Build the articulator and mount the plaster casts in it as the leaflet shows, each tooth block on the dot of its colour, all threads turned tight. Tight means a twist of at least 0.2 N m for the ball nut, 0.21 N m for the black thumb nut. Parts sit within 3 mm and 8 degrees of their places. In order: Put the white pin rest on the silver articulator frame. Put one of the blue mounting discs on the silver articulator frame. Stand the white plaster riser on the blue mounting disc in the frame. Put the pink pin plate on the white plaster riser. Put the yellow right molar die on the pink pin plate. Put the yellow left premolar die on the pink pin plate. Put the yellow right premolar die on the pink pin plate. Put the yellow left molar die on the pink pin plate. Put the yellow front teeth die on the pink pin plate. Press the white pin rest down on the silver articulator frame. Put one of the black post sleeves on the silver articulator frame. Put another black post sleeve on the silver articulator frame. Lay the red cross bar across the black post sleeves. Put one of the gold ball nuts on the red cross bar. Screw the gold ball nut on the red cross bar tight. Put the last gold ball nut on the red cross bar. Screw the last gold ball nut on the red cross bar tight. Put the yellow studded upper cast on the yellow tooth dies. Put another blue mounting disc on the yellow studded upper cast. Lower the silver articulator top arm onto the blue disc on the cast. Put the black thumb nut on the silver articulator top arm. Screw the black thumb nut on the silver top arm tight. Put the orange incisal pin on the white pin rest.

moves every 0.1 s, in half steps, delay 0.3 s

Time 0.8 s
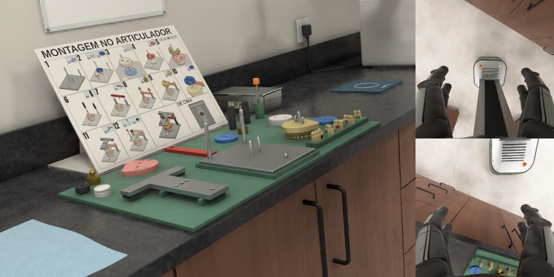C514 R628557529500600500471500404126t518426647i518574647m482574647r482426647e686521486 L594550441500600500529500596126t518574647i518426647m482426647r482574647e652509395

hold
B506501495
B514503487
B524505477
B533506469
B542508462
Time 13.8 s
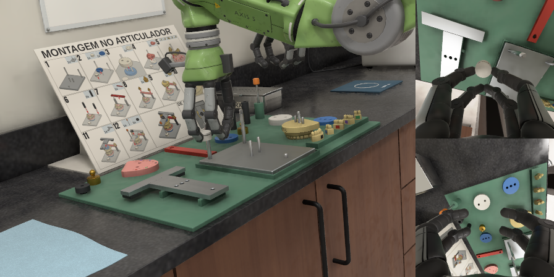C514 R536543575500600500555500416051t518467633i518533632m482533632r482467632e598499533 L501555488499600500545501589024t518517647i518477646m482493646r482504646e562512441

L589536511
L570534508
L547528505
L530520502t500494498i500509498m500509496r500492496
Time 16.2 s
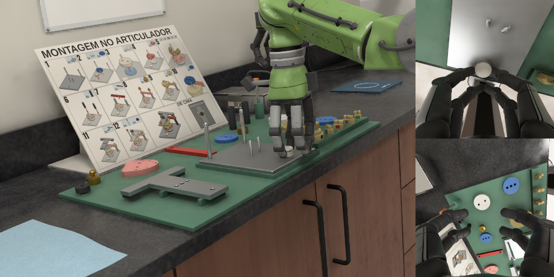C514 R536543575500600500555500416051t518467633i518533632m482533632r482467632e598499533 L531569492501600500545500589025t518518647i518476646m482493646r482505646e575520430

L501506498
L501510498t500497499i500504499m500504498r500496498
L503508499t500499500i500502500m500502500r500499500
Lt500501500i500499500m500499500r500501500
Lt500502500i500499500m500499500r500501500
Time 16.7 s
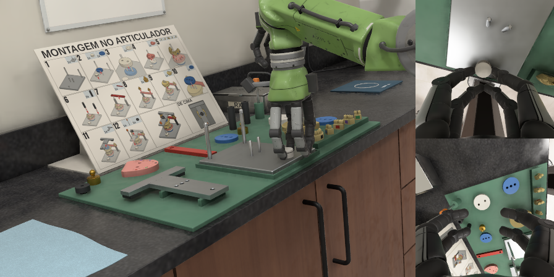C514 R536543575500600500555500416051t518467633i518533632m482533632r482467632e598499533 L531570492501600500545500589025t518517647i518476646m482493646r482505646e575521430

Lt500503500i500498500m500498500r500502500
Lt500503500i500497500m500497500r500503500
Lt500507500i500493500m500493500r500507500
L501502498t500512500i500487500m500483500r500517500
Lt500513500i500486500r500518500
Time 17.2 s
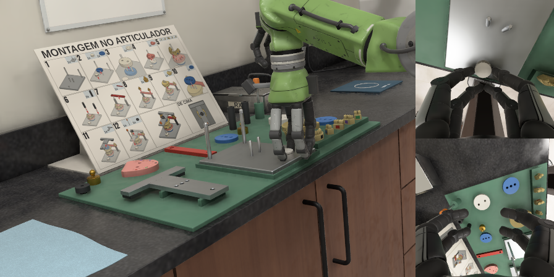C514 R536543575500600500555500416051t518467633i518533632m482533632r482467632e598499533 L531570492500600500545500589028t518519647i518475646m482491647r482507647e575521430

Lt500510500i500487500
Lt500506500r500507500
Lt500497500i500505501
Lt500496500i500511501
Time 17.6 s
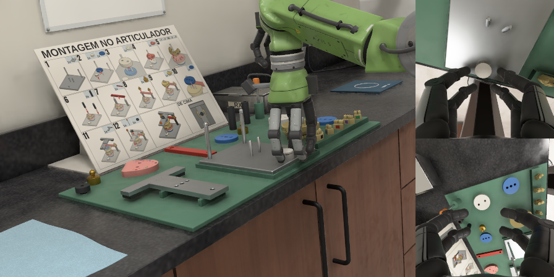C514 R536543575500600500555500416051t518467633i518533632m482533632r482467632e598499533 L531570492501600500545500589053t518532646i518463646m482475647r482524647e575521430

hold
Li500507500m500501500
Lt500496499i500503499m500506498r500494498
R499500497 L503500499t500492498i500509498m500512496r500488497
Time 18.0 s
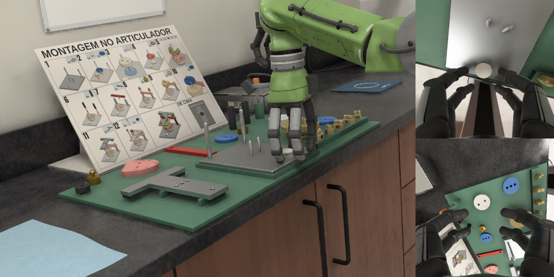C514 R536543575500600500555500416051t518467633i518533632m482533632r482467632e598499533 L531570492500600500545500589049t518530646i518465647m482473647r482526647e575521430

R489506490 L503486499t500486496i500518495m500520493r500480493
R476512481 L501468498t500484496i500521494m500520493r500480493
R454522466 L495454497500496500500t500505502i500498502m500489503r500511503
R436532453 L485446495500488500500i500490504
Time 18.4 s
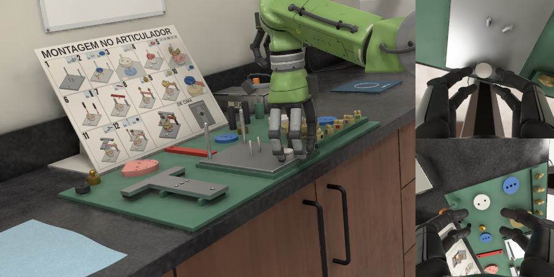C514 R535544574500600500555500416051t518467633i518533632m482533632r482466632e598499533 L531569492501600500545500589030t518522644i518476645m482484643r482516644e575521430

R424540442 L458450490500470500500t500517503i500482504m500476505r500524505
R420540440 L431460486500452500500t500515501i500483501m500481501r500519501
R425538445 L411468480500440500500t500517500i500482500m500481500r500519500
R433536451 L402474478500434500500t500518500i500481500m500481500r500519500e453480537
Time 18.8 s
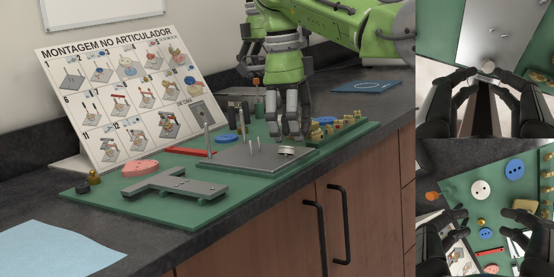C514 R523550566501600500555499416051t518467633i518534632m482534632r482466632e590501531 L527559491501600500535500594036t518527646i518474646m482475646r482525646e573516433

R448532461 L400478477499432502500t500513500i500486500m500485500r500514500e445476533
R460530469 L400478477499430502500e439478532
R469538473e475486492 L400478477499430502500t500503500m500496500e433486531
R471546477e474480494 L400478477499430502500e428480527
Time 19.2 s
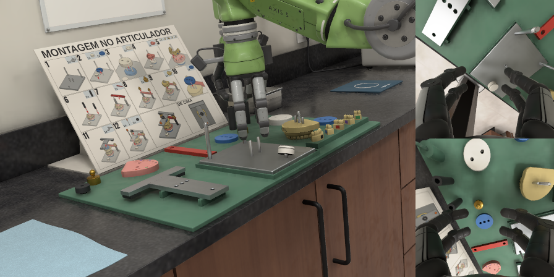C514 R508558556501600500555499416051t518467633i518534632m482534632r482466632e580499528 L506554487501600501489500599078t518547646i518454647m482454646r482546647e564512440

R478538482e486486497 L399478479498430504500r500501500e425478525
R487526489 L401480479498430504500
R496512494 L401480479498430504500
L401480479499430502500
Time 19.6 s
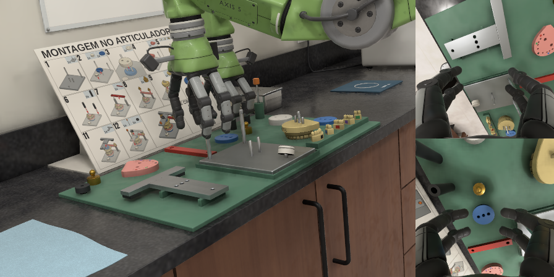C514 R502567551501600500555499416051t518467633i518534632m482534632r482466632e574496526 L484550482501600500442501581083t518550646i518451646m482450646r482549646e549508446

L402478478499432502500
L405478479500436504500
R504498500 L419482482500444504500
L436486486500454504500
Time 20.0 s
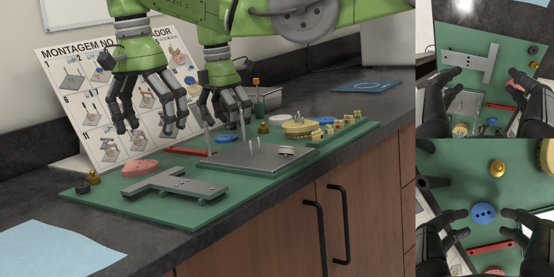C514 R500569550500600500555500416051t518467633i518534632m482534632r482466632e574497526 L463546477502600500409502542083t518550646i518450646m482450646r482550646e531504449

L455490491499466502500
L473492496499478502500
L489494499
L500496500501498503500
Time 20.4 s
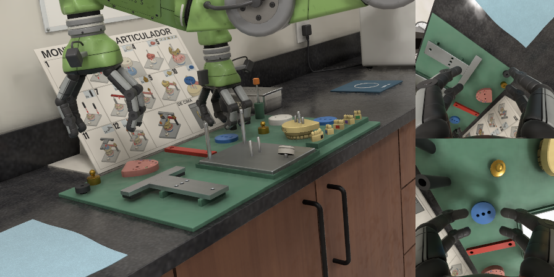C514 R500569550500600500555500416051t518467633i518534632m482534632r482466632e574497526 L449543474501600500401501511083t518550646i518450646m482450646r482550646e521501450

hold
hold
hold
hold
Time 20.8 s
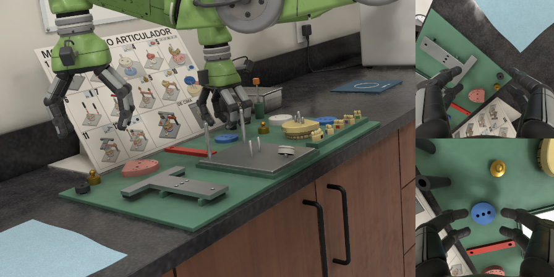C514 R500569550500600500555500416051t518467633i518534632m482534632r482466632e574497526 L446543474501600500400501504083t518550646i518450646m482450646r482550646e517500450

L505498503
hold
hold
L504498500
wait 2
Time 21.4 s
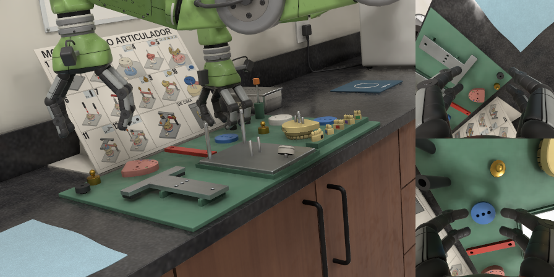C514 R500569550500600500555500416051t518467633i518534632m482534632r482466632e574497526 L446543474500600500400500504083t518550646i518450646m482450646r482550646e517500450

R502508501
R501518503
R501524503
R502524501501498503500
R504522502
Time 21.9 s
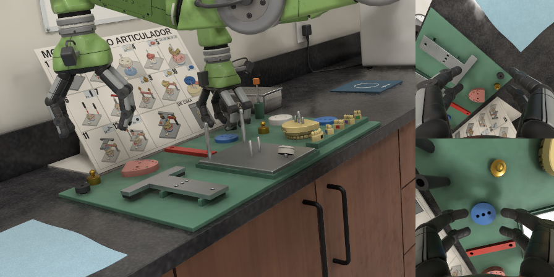C514 R500570550500600500555500416051t518467633i518534632m482534632r482466632e574497526 L446543474500600500400500504083t518550646i518450646m482450646r482550646e517500450

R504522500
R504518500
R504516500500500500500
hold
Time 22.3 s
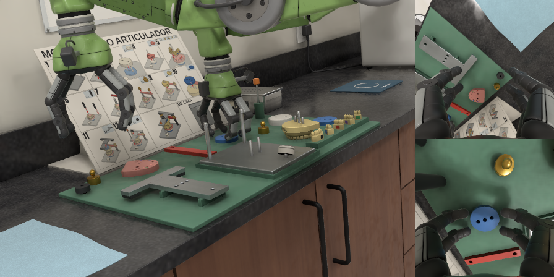C514 R500576551500600500556500417051t518467633i518534632m482534632r482466632e573497527 L446543474500600500400500504083t518550646i518450646m482450646r482550646e517500450

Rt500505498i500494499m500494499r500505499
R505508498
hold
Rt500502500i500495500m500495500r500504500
